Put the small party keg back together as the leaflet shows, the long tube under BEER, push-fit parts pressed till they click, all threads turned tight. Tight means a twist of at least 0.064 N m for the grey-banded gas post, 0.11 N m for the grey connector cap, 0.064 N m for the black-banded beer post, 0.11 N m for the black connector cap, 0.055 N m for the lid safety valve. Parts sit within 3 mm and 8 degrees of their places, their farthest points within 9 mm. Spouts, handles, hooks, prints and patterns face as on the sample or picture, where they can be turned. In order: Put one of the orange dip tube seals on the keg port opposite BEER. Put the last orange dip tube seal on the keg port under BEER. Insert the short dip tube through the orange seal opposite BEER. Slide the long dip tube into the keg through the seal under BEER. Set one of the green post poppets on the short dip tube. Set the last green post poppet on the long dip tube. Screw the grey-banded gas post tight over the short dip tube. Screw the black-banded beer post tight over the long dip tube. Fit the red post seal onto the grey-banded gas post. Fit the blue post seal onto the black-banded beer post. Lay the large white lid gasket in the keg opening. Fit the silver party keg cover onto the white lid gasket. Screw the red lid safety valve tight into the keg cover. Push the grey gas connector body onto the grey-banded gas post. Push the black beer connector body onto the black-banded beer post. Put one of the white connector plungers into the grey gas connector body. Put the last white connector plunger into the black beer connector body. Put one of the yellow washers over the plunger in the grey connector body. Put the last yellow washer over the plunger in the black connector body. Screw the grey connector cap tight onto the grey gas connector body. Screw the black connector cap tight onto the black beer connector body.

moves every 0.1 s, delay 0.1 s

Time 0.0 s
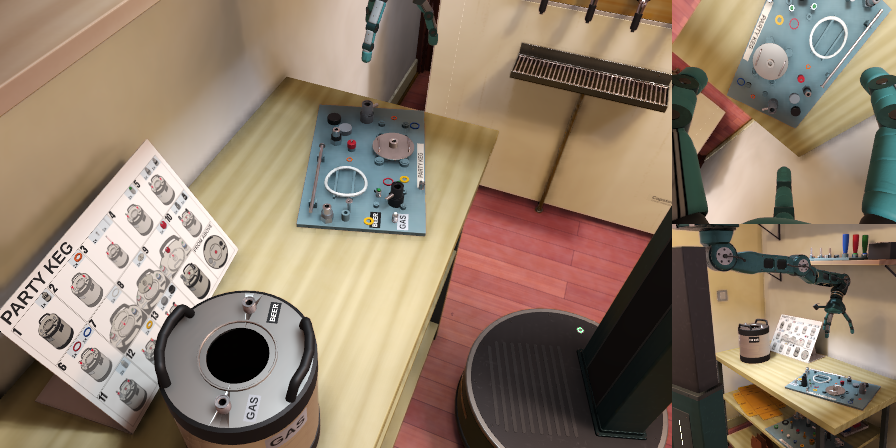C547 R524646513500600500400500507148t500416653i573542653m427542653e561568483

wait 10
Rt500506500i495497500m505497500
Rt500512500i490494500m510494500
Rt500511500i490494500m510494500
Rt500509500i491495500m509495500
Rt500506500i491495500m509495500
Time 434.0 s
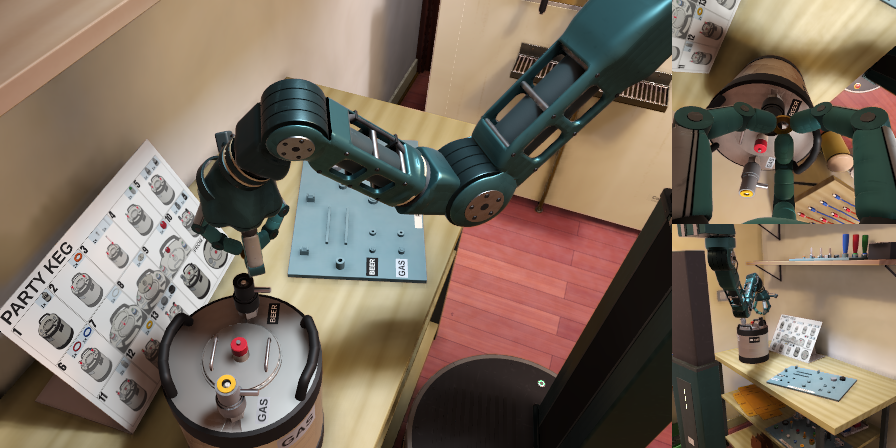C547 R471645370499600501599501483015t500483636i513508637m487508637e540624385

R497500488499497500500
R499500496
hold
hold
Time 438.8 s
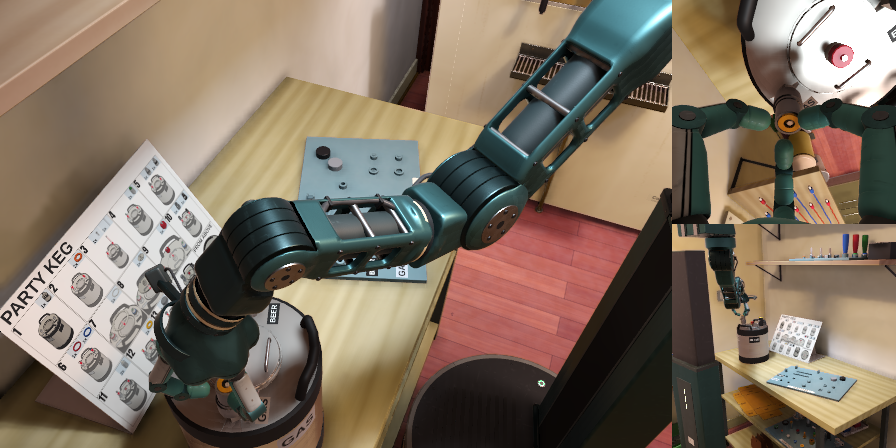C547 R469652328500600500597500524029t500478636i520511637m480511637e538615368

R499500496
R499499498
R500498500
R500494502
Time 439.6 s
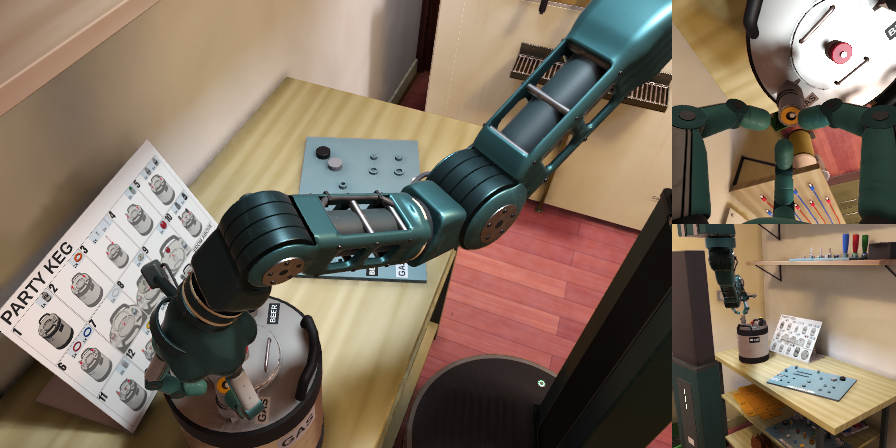C547 R469649328500600500597500524029t500478636i520511637m480511637e537614367

R500500500
R499499501t500497500i502501500m498501500
R496493507500502500500t500492500i507504500m493504500
R492489515500504500500
R486492529500509501500
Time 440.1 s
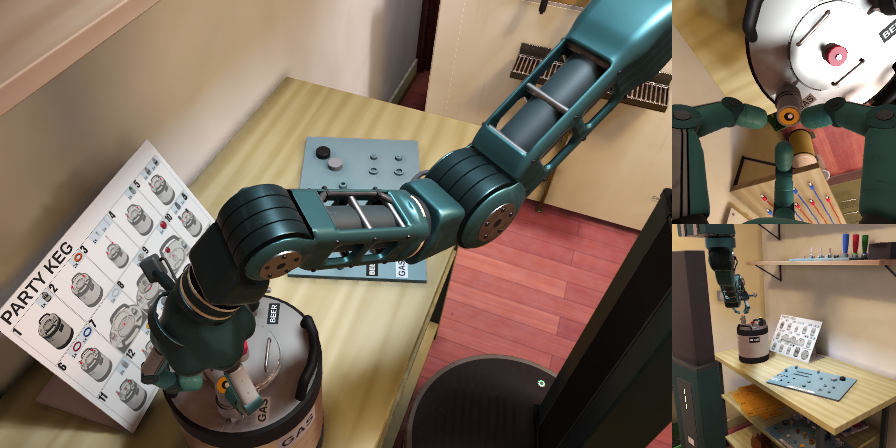C547 R467647331500600500598500522041t500471636i525514637m475514637e536613368

R481500542500513500500
R478505552500516500500
R478506557500517500500
R480508559500518500500
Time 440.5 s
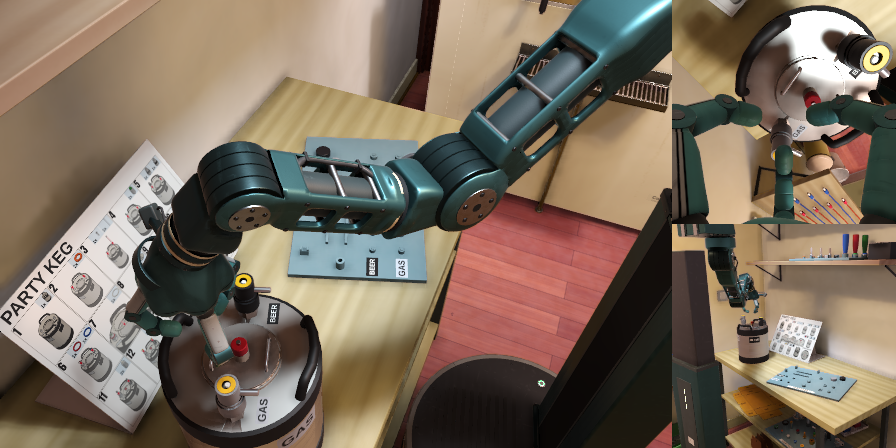C547 R458648350500600499600500501045t500469636i527515637m473515637e532614376

R483510559500518500500
R486513560501517500500
R489514560501517500500
R491515560500517500500
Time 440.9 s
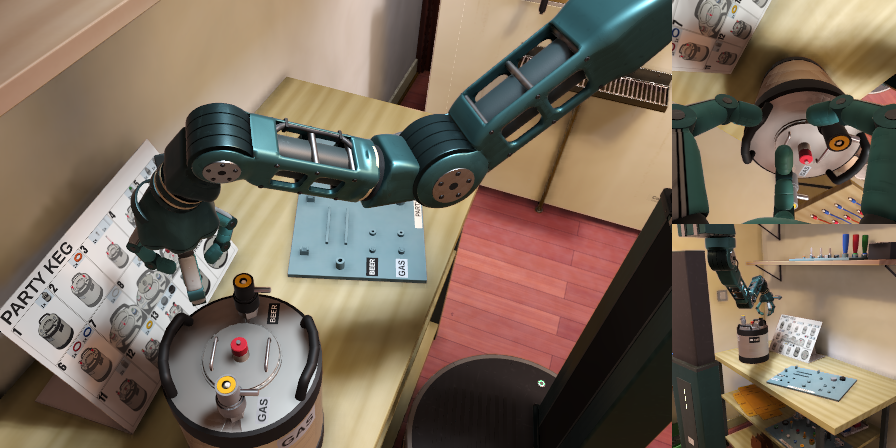C547 R452653375500600500597500476045t500469636i527515637m473515637e530615387

R493515560500517501500
R496514561501517501500
R500514561501518500500
R502515560500518500500
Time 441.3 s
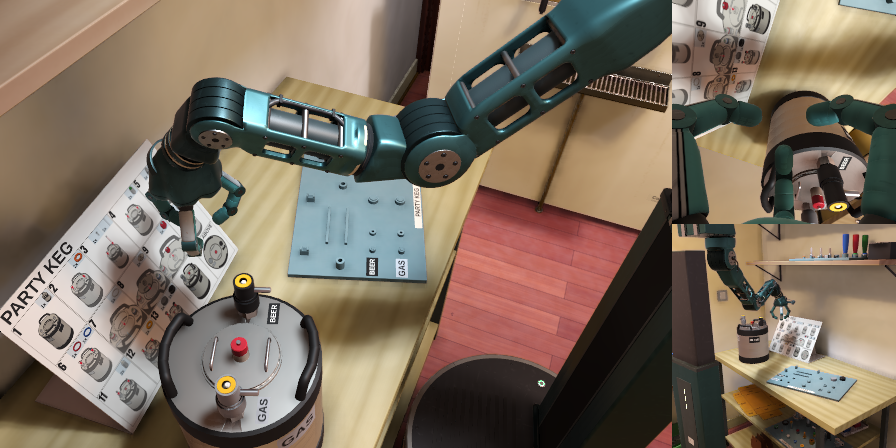C547 R450659399500600500588500453045t500469636i527515637m473515637e529617398

R504515560500517500500
R507515560500517500500
R510514560501517500500
R513514559501518500500
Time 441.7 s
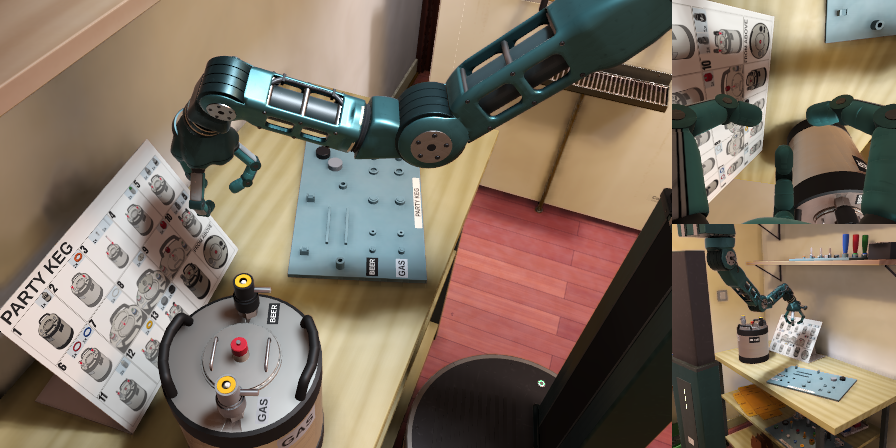C547 R452665424500600499574500433045t500469636i527515637m473515637e530618408

R515515559501518500500
R517515558500518500500
R520515557500517500500
R523514556501517500500
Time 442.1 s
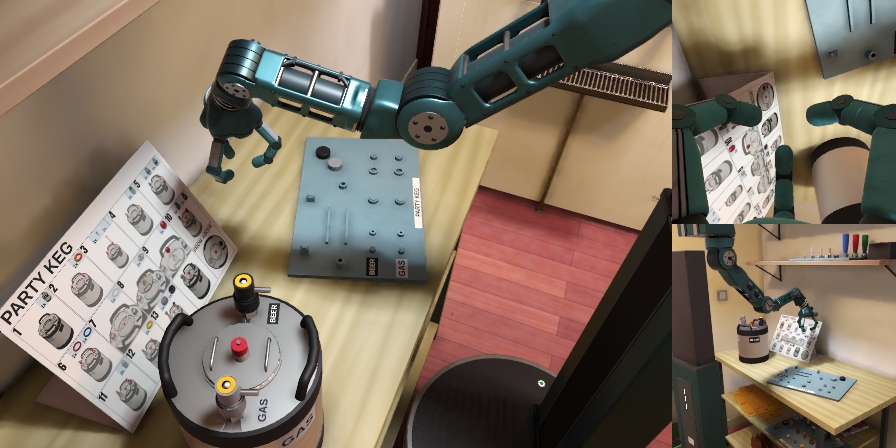C547 R458671448500600499555500416045t500469636i527515637m473515637e532618418

R525515555501517500500
R527515554501518500500
R530515553500518500500
R532514551500518500500
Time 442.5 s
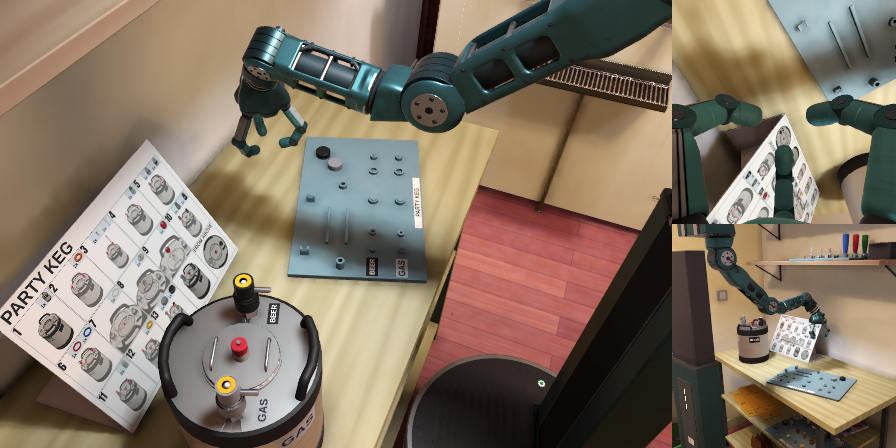C547 R469677471500600500532500405045t500469636i527515637m473515637e536619428

R534514550500518500500
R536514548501518500500
R538515546501517500500
R538514541501516500500
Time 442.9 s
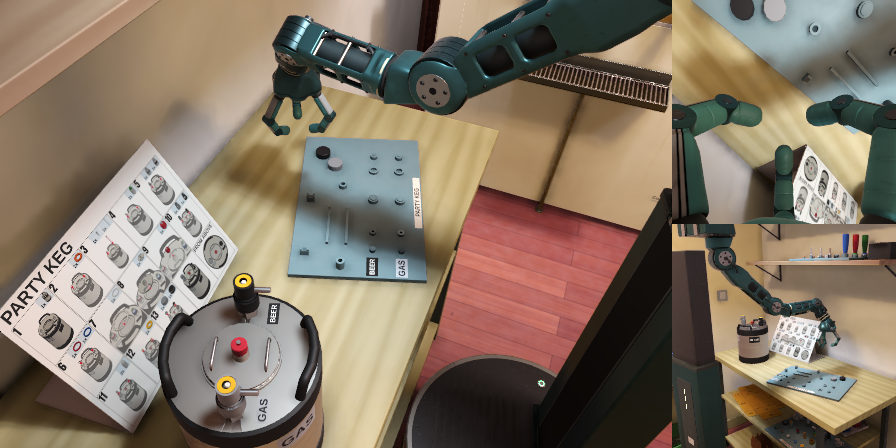C547 R483683491499600500508500400045t500469636i527515637m473515637e540618437

R536512536500515500500
R529510528500512500500
R522507521500509500500
R512504511501505499500
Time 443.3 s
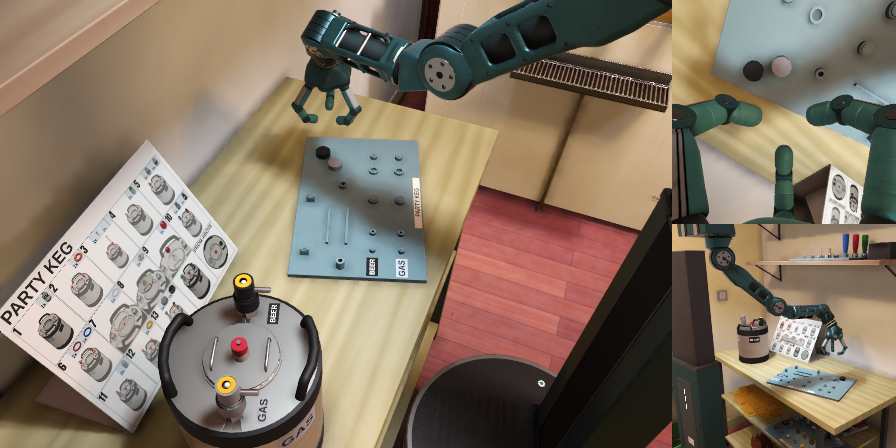C547 R496688503499600499490499401045t500469636i527515637m473515637e544617444

R504501504
hold
hold
R500500499
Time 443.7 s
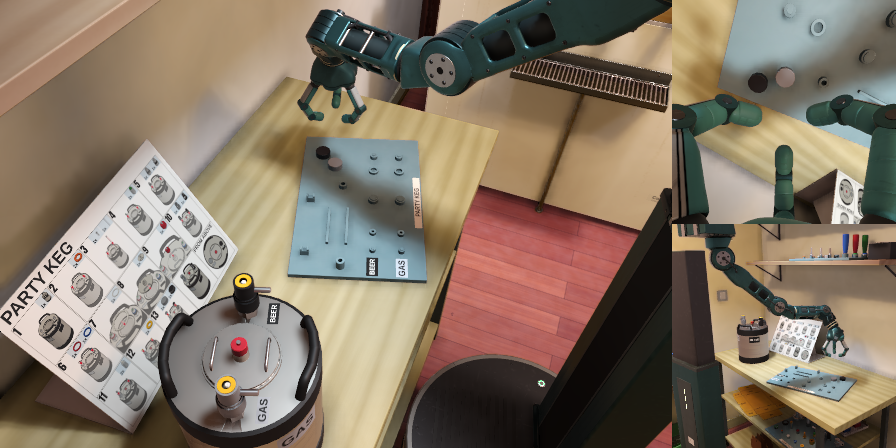C547 R497688504500600500488500401045t500469636i527515637m473515637e544617445

hold
R500504500
R500511500e500509500
R500519500e501519500
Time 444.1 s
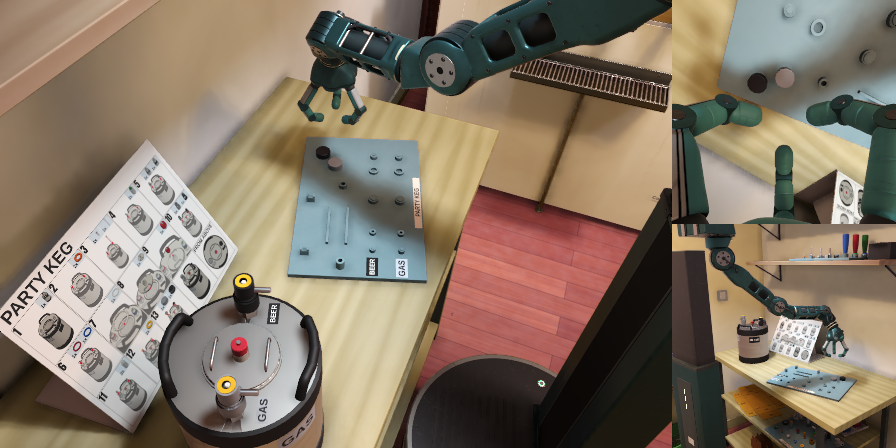C547 R497690504500600500488500401045t500469636i527515637m473515637e544617445

R501526499e501525500
R499527500e499521501
R500526500e499520501
R500521500e500521500
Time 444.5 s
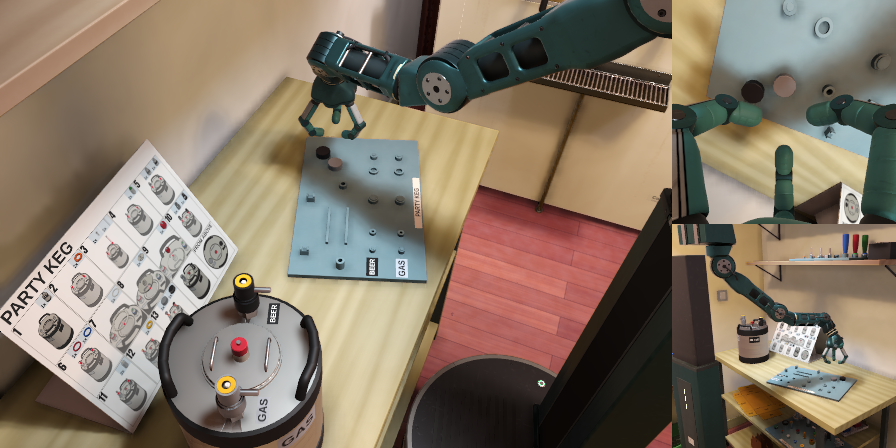C547 R497701504500600500488500401045t500469636i527515637m473515637e543626445

R500520500e500521500
R500520500e500521500
R500520500e500521500
R500520500e501522500
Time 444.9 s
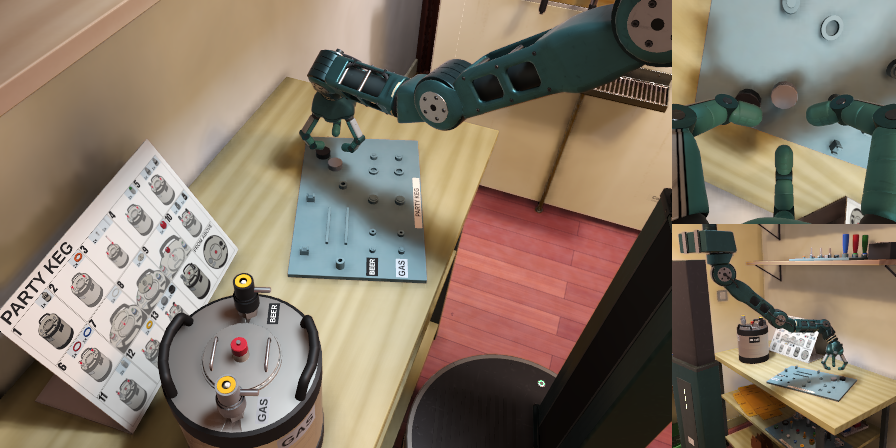C547 R497709504500600500488500401045t500469636i527515637m473515637e544635445

R500520500e501522500
R500516500e502524499
R500508500e501517499
hold
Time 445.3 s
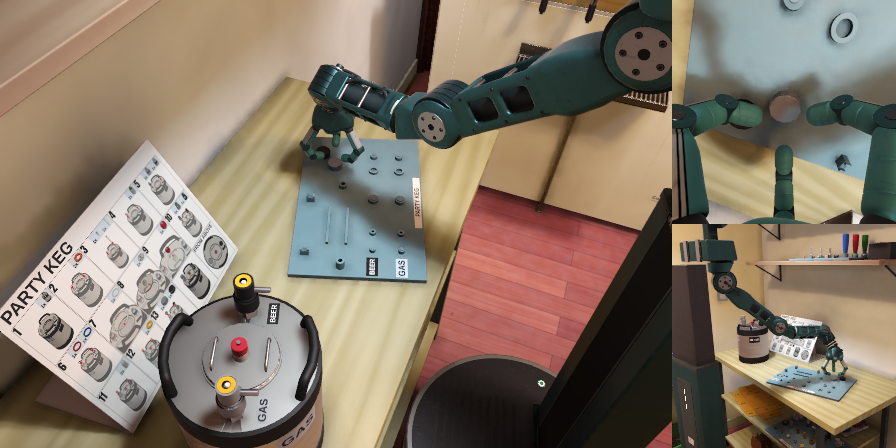C547 R497716504500600500488500401045t500469636i527515637m473515637e544644444

hold
hold
R500501500
hold
R501507500
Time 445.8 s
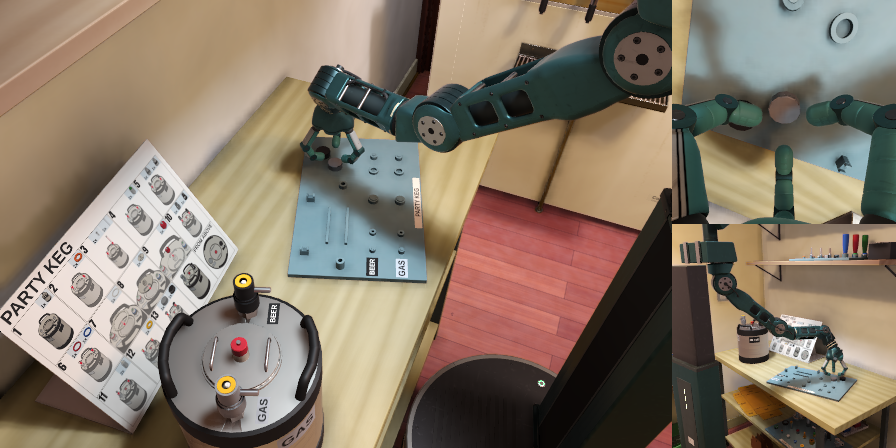C547 R497715504500600500488500401045t500469636i527515637m473515637e544644445

R502517501
R503521501
R501519501500501500500
R500512500
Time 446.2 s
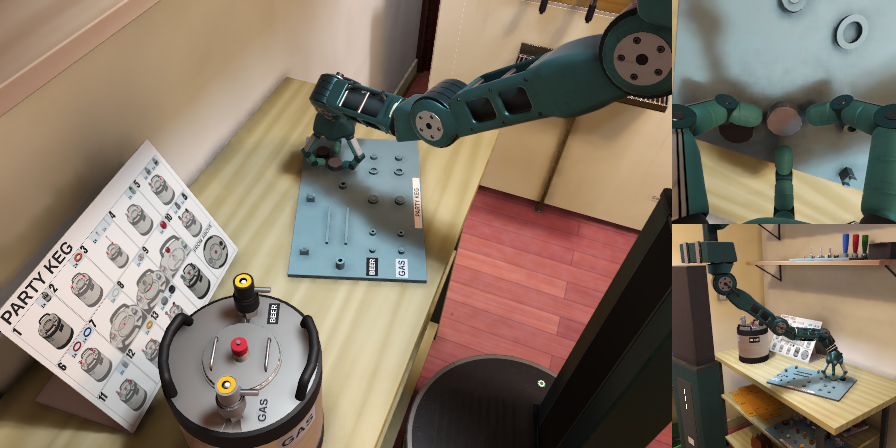C547 R498722505500600500488500401045t500469636i527515637m473515637e542640447

hold
R500502499
hold
hold
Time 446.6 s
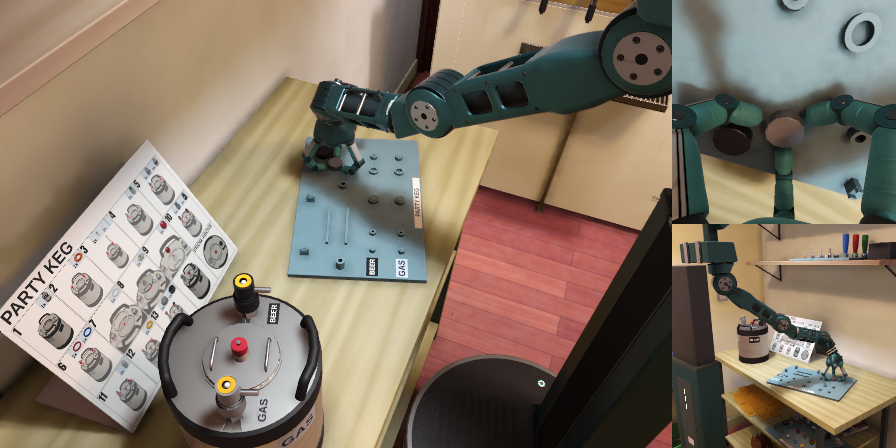C547 R498724504500600500487500401045t500469636i527515637m473515637e541639448

Rt500502500i499499500m501499500
Rt500506500i496497500m504497500
hold
Rt500504500i496498500m504498500
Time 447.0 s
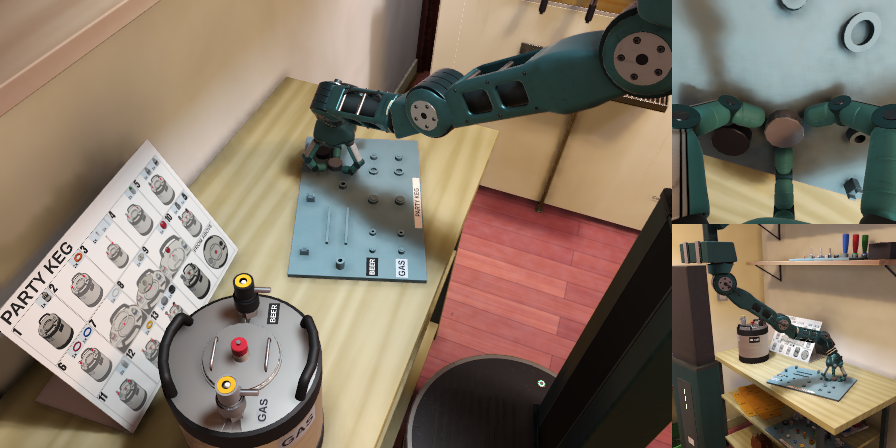C547 R498724504500600500487500401037t500474636i524514636m476514636e541639448

Rt500503500i496498500m504498500
Ri496498500m504498500
Rt500503500i498499500m504498500
Rt500500499i497498498m503498498
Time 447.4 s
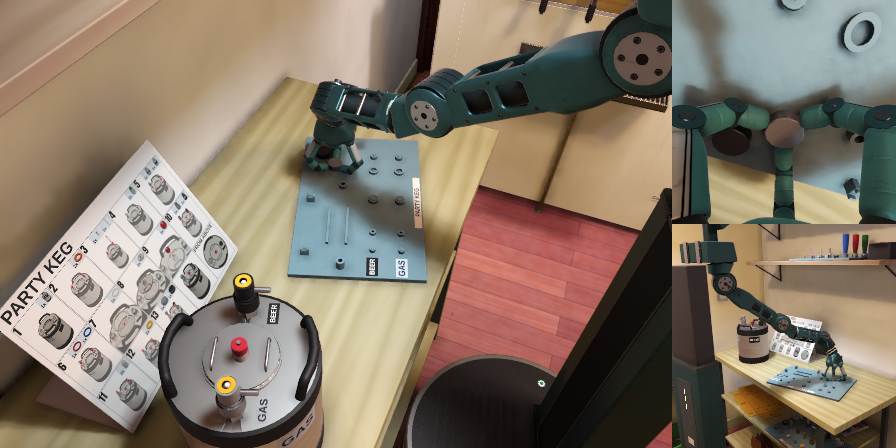C547 R498724504500600500487500401031t500477637i521512637m479512637e541639448

Rt500504496i492495494m508495494
Rt500508494i487492491m512493491
Ri488493493
Rt500507496m511494493
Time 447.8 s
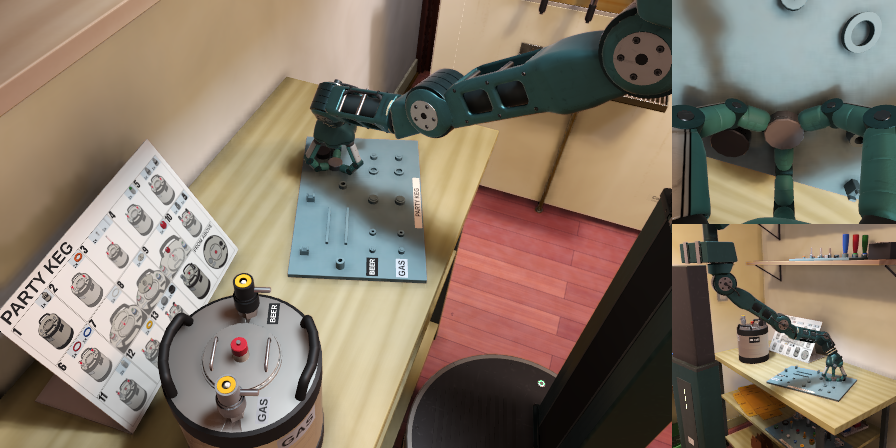C547 R498724504500600500487500401029t500477635i520511635m480511635e541639448

hold
hold
R496488497500498500500
R490477492500496500500
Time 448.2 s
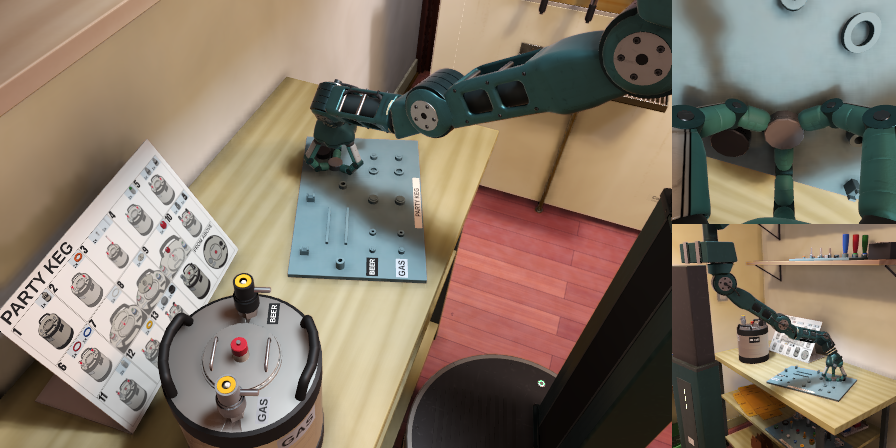C547 R497723504500600500488500401029t500477635i520511635m480511635e542640447

R479473480500491500500
R469474469500487500500
R463475460499483500500
R460474456499482500500
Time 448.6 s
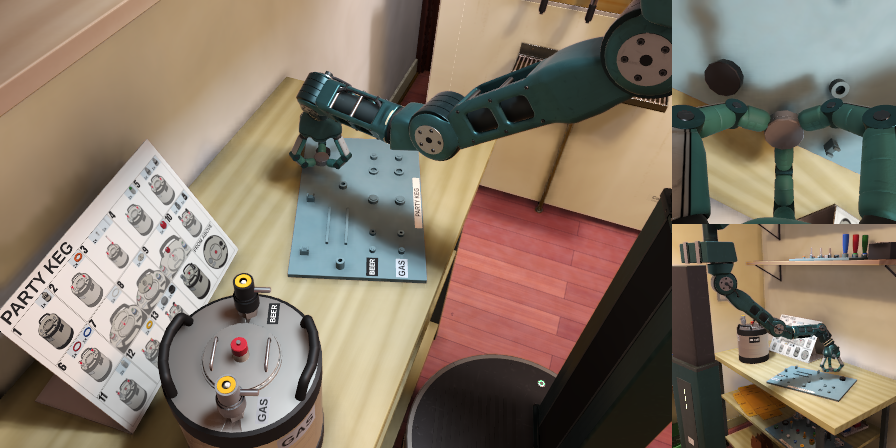C547 R486712493500600500505500400029t500477635i520511635m480511635e541646438

R461474453500482500500
R463473452500482500500
R467473450500482500500
R468473449499481500500
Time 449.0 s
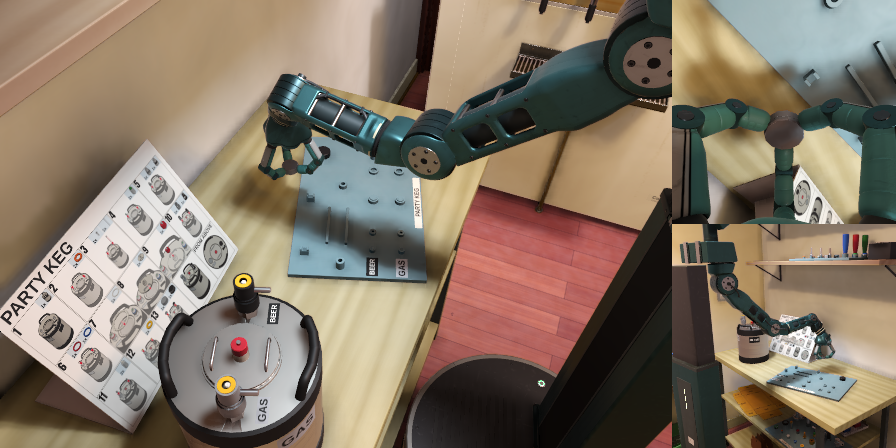C547 R471701473500600501530501405029t500477635i520511635m480511635e537646429

R470474447499481500500
R472473447499482500500
R475473445500482500500
R478473444500482500500
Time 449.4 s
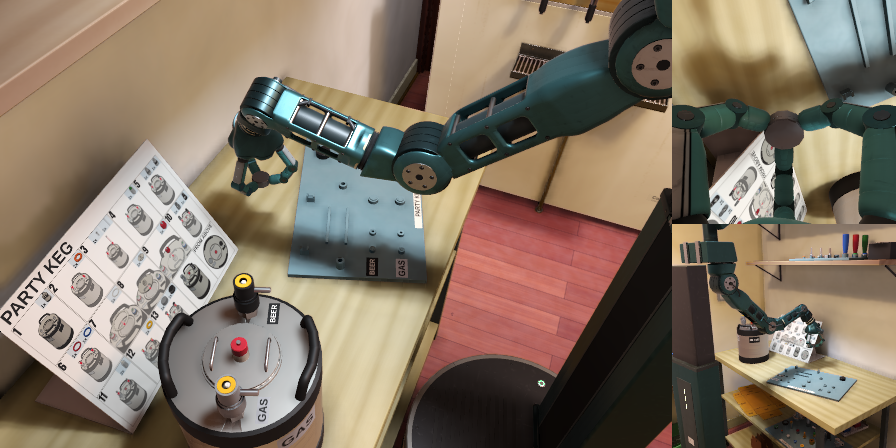C547 R460690451500600500554500416029t500477635i520511635m480511635e532645419

R481474443499482500500
R483474443499482500500
R485473442499482500500
R488473441500482500500
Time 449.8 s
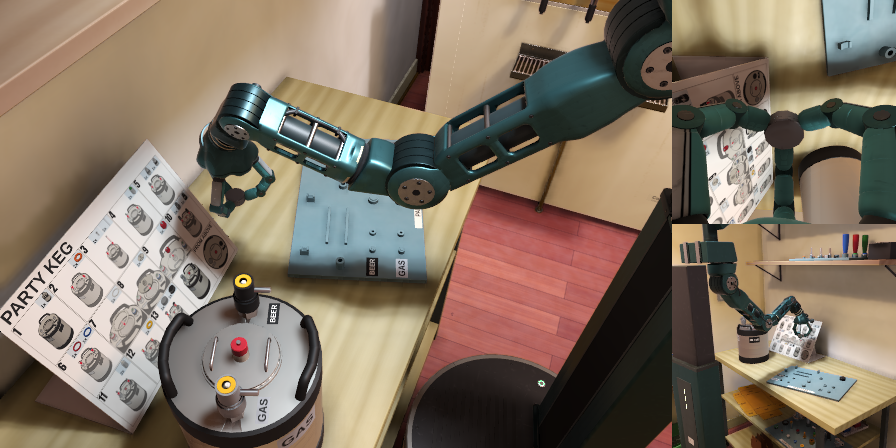C547 R453679427500600500574500433029t500477635i520511635m480511635e529643409

R491474441500482500500
R493473440500482500500
R496473440499482500500
R498473440499482500500t500507497i489492493m511493494
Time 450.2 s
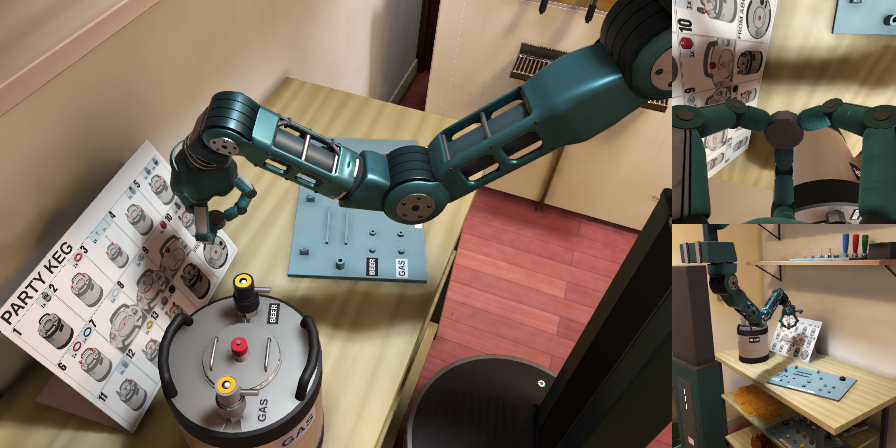C547 R451668403500600501589500454029t500477635i520511635m480511635e526640399

R501474440499482500500
R504474440500482500500
R507473440500483500500i489492492m511493493
R509473440499482500500i489492492m511493493
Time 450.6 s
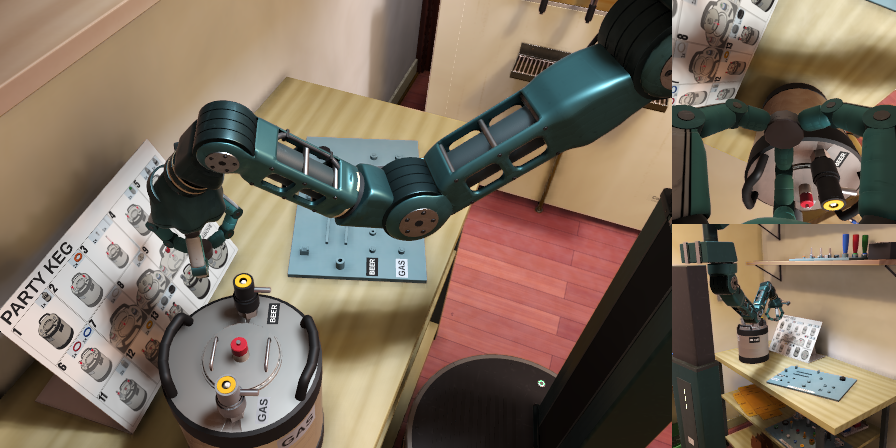C547 R452657378499600501597501478029t500477635i520511635m480511636e524635387

R512475441499482500500i489492492m511493493
R515477441500482500500i489492492m511493493
R518481440500482499500i489492492m511493493
R520483440500481499500i489492492m511493493
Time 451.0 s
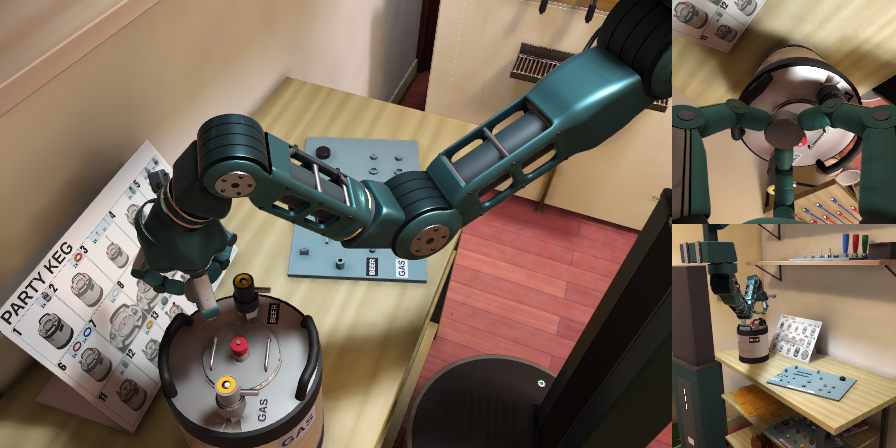C547 R459648353499600500600501503029t500477635i520511635m480511636e525630375

R522486444499482500500i489492492m511493493
R521488450499484500500i489492492m511493493
R518496463499488500500i489492492m510493493
R512502475500492500500i489492492m510493493
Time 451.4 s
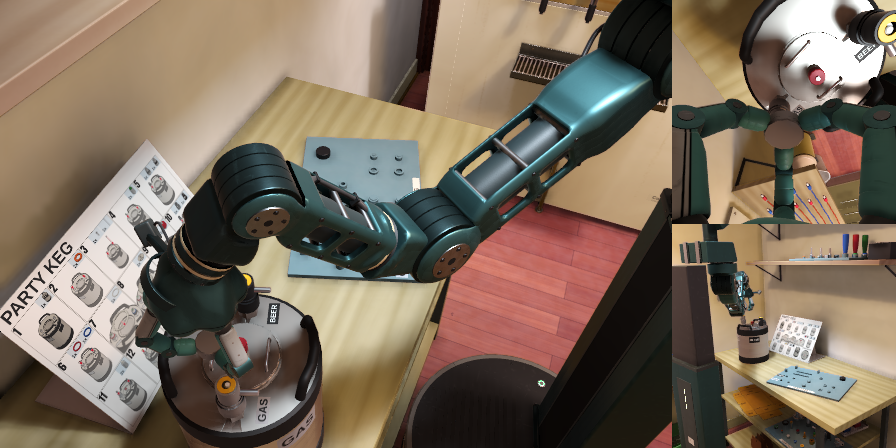C547 R467643333500600500597500526029t500477635i520511635m480511635e528628364

R506504488500496500500i489492492m510492493
R502502496i489492492m510492493
Ri489492492m510492493
Ri489492492m510492493
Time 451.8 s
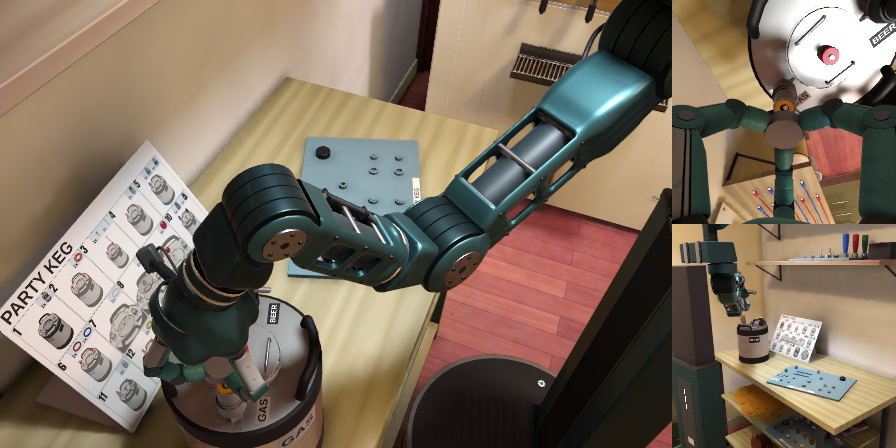C547 R469644330500600500596500529029t500477635i520511635m480511635e529628363

R500501501i489492492m510492493
R500508501i489492492m510492493
R501516500i489492492m510492493
R501520500i489492493m510492493
R500518500500500501500i489492493m510492493
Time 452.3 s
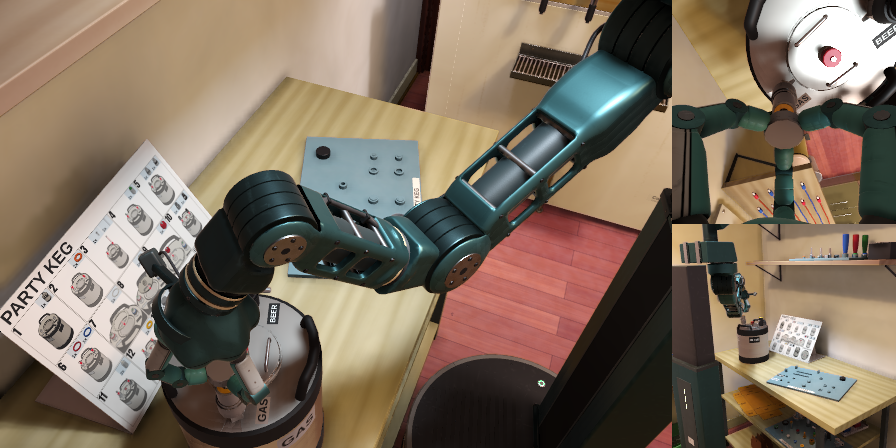C547 R469649330500600500596500529029t500477635i520511635m480511635e531631364

R500514500i489491492m510492493
R500510500i489491492m510492493
R500506500i489491492m510492493
Ri489491493m510492493
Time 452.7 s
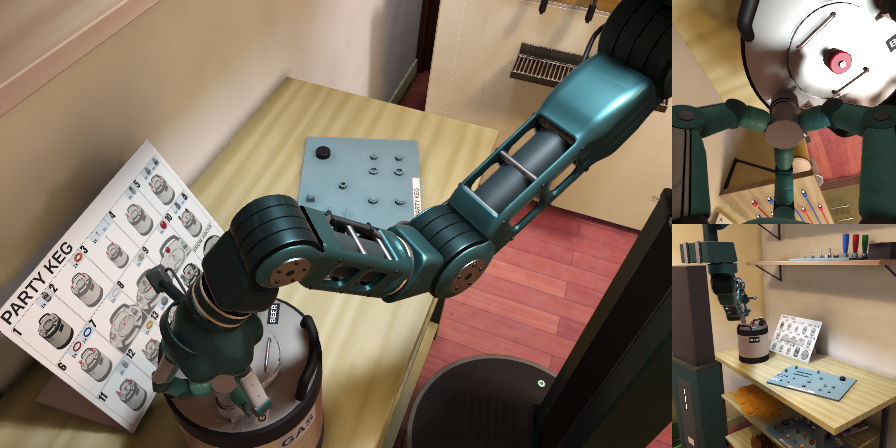C547 R469654330499600500596501529029t500477635i520511635m480511635e532634365

Ri489491493m510492493
Ri489491492m510492493
R500501500500504500500t500506497i490492493m509493494
R500501500500525499500t500505497i492492494m508493495
R500501500500547499500t500504498i493493495m507494496
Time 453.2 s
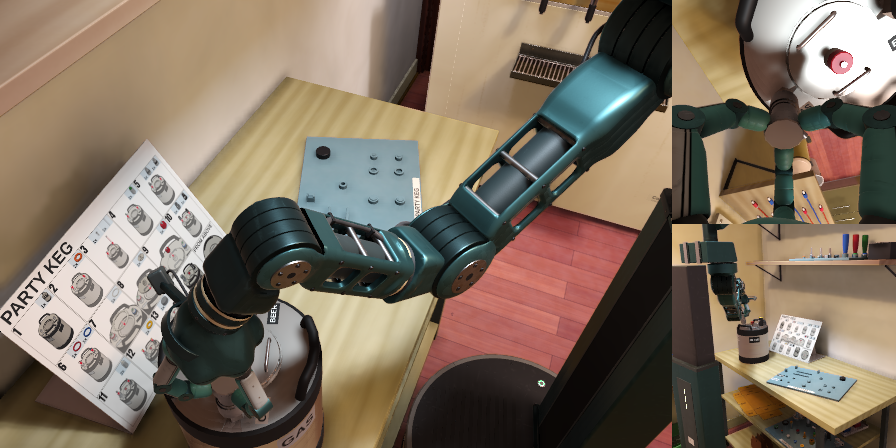C547 R469654330499600500597501524029t500477635i520511635m480511635e533633364

R500501499501560500500t500503498i494493496m506494496
R499501499501563500500i494494496m506495496
R499501499501564500500i495494497m505495497
R499501499501559500500i495494497m505495497
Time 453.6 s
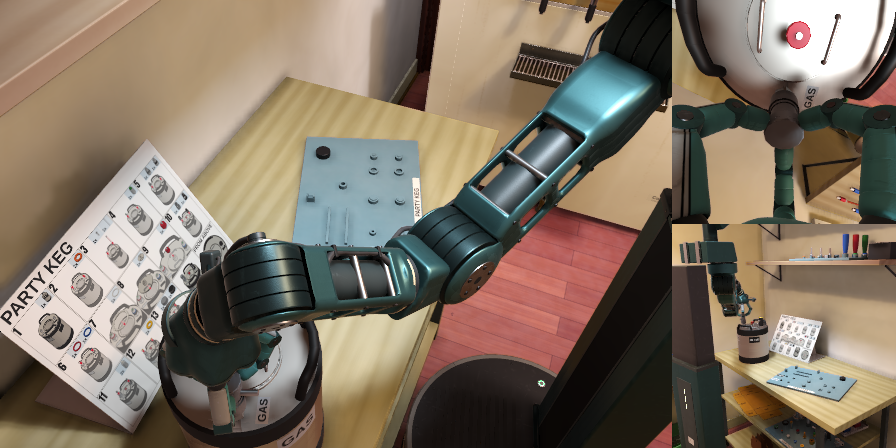C547 R469654330500600500584500445029t500477635i520511635m481511635e530622356

R499501500501538500500t500503499i495494497m504495498
R499500500500516500500i495494497m504496498
Ri495494497m504496498
R499501500500500500500i495494497m504496498
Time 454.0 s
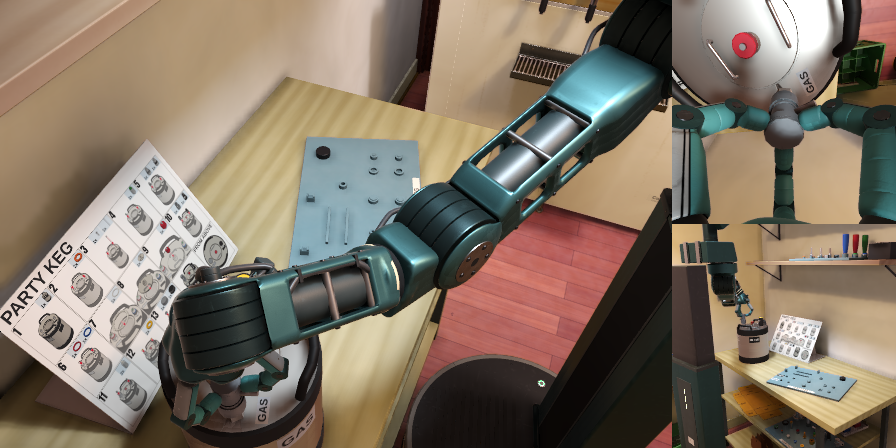C547 R469654330500600501550501414030t500477635i520512636m480511635e528614354

R499501500t500502499i496496497m503497498
Rt500501499i499498499m501499499
R499501500500499500500t500499500i501500500m499500500
R499501500500498500500t500499500
R499500500500494500500t500498500i501501500m498501500
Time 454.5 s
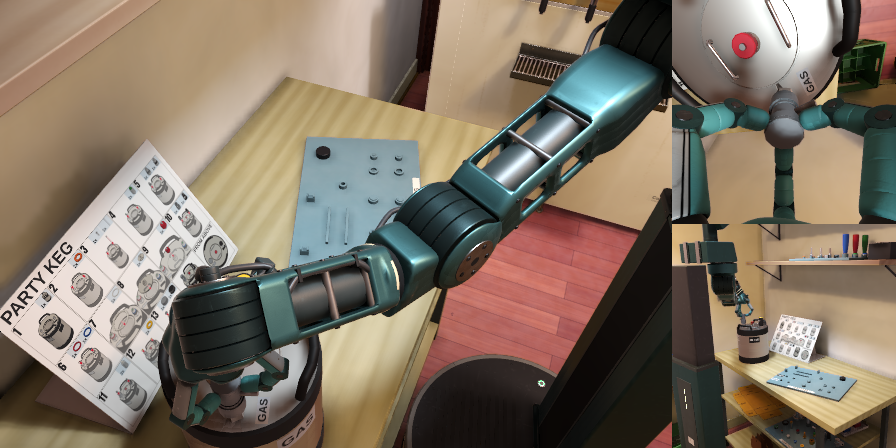C547 R469654330500600501551501414032t500476635i521512636m480512636e528614354

R500500499499476500500t500497500i502501500m498501500
R500500500499456500500t500497500i502501500m497501500
R500500501500445500500i502501500
R500499502500443500500
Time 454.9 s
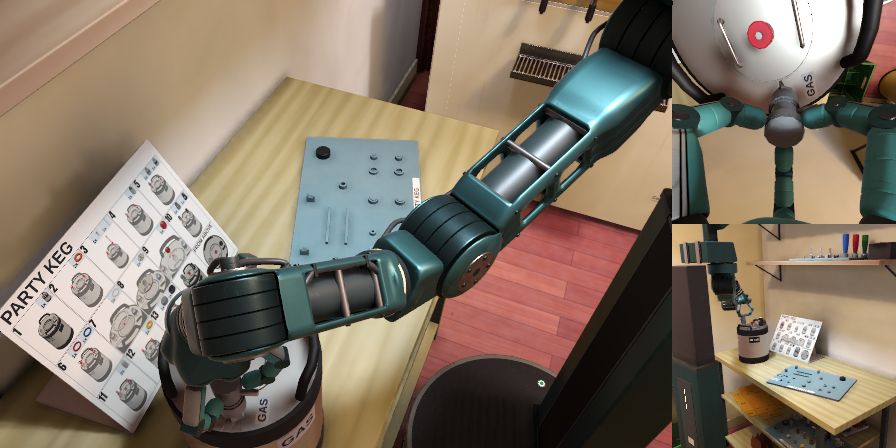C547 R469654329500600500582500442037t500473635i523514636m477513636e531625357

R500499502499443500500
R500499502499447500500
R500499501500466500500t500499501m499501501
R500500500500486500500
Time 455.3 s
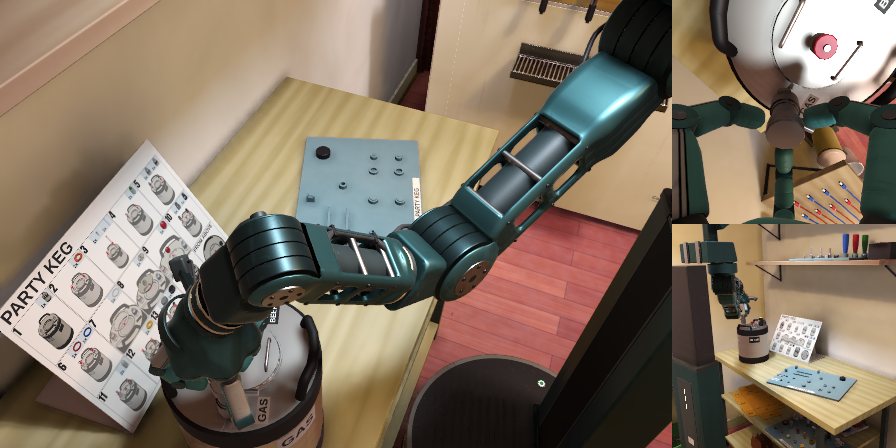C547 R469654330500600500599500514039t500472635i524514636m477514636e532632364

hold
hold
R506500501
R509500504
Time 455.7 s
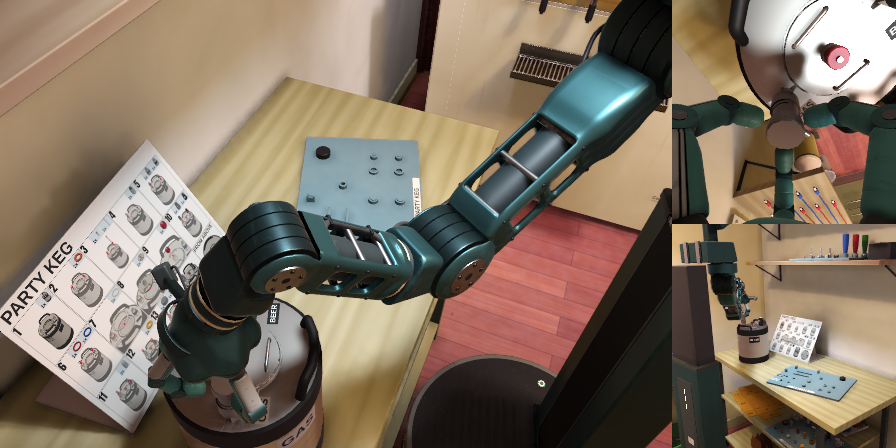C547 R469654330500600500598500519040t500471636i524514636m476514636e532633364

R502500508
R492500509i500500501
R486500501t500502500
R487499490t500501500
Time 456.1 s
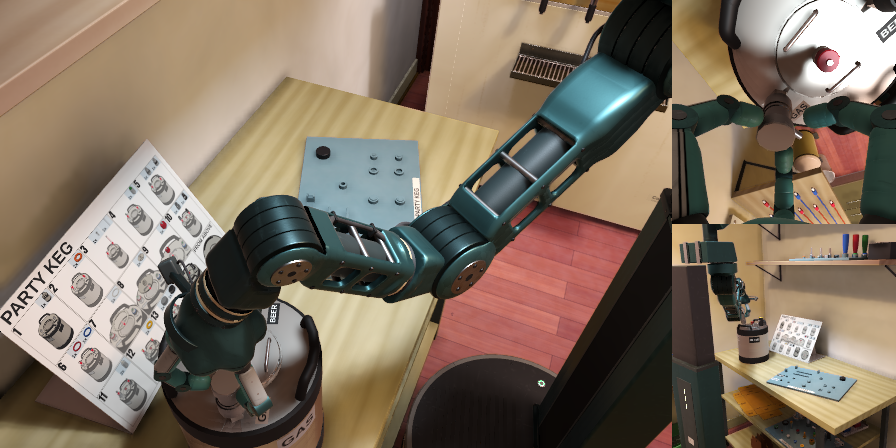C547 R469654332500600500598500519042t500471636i524514636m474515637e531633365

R497500485
R509501487m503498499
R516501499m501499499
R515500509i498499499
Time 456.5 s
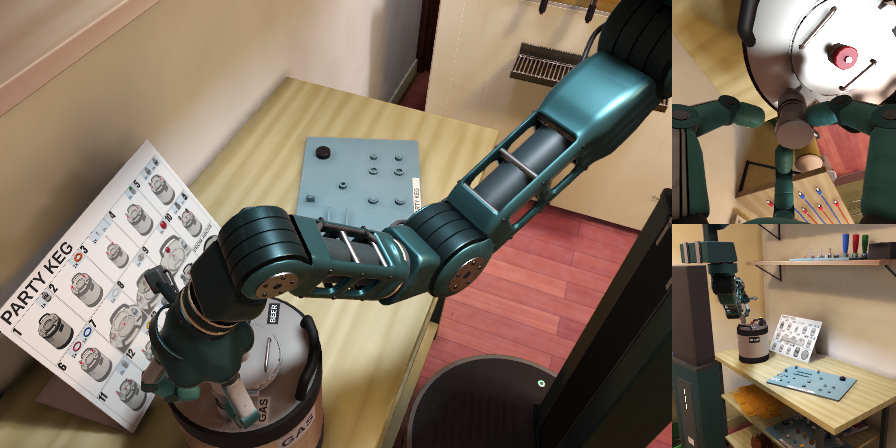C547 R469654328500600500598500519042t500472636i527516637m475514637e533632363

R502500514i498499499
R490501513
R485501502
R487500491
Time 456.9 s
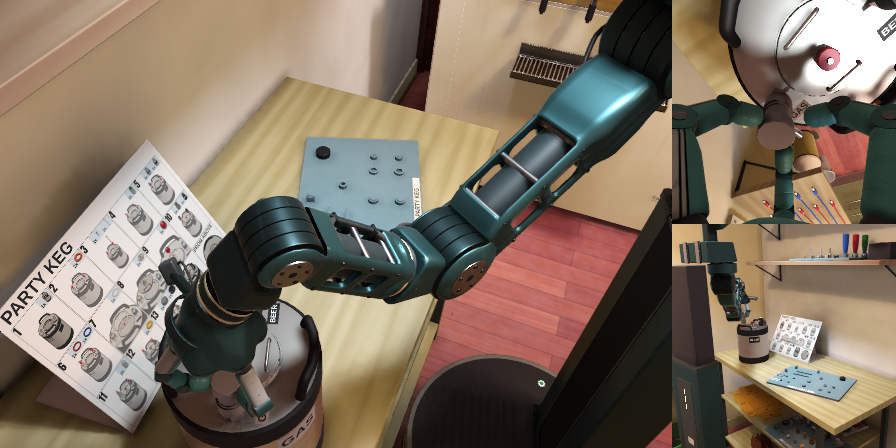C547 R469654332500600500598500519042t500471637i525514636m474515636e531633365

R497500485
R509500487
R516500498
R515500509
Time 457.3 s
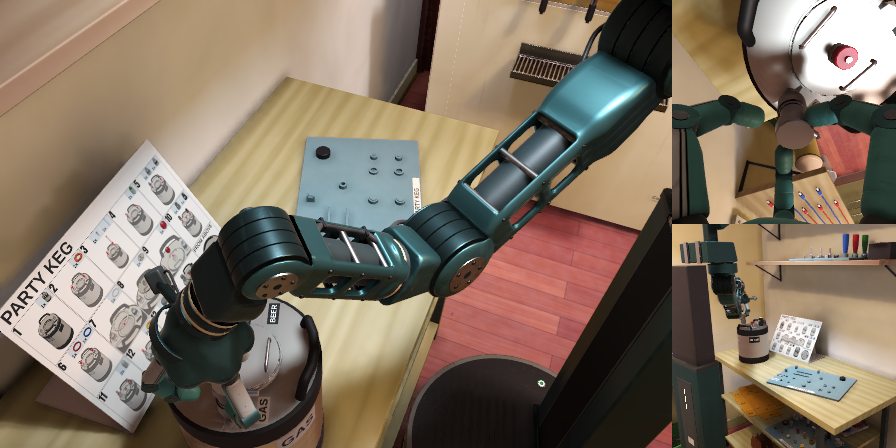C547 R469654328500600500598500519042t500472637i527516637m475514636e533633363

R503500515
R490501513
R485501502
R487500491
